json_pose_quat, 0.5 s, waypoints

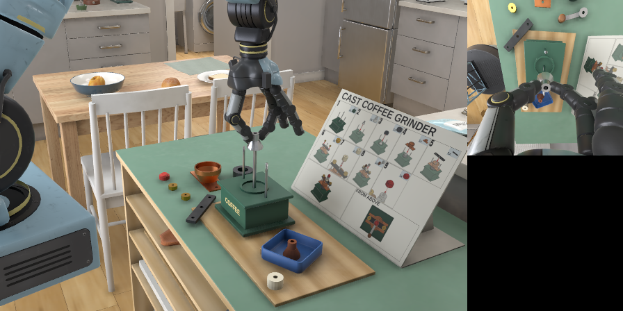R 687 154 1015, 3 -1 -100, 97 -22 4, 12, tips 0 -18 175, 30 96 176, 0 17 177, -30 99 175. Camera -69 -703 1445, 58 71 -39, 78 -63 0
{"arm": {"position": [0.687, 0.154, 1.015], "rotation": [0.016, 0.782, 0.624, 0.009], "gripper": 0.012, "thumb": [0.000, -0.018, 0.175], "index": [0.030, 0.096, 0.176], "middle": [0.000, 0.017, 0.177], "ring": [-0.030, 0.099, 0.175]}}

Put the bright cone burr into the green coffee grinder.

{"arm": {"position": [0.687, 0.154, 0.960], "gripper": 0.000, "thumb": [0.000, -0.001, 0.167], "middle": [0.000, -0.011, 0.164]}}
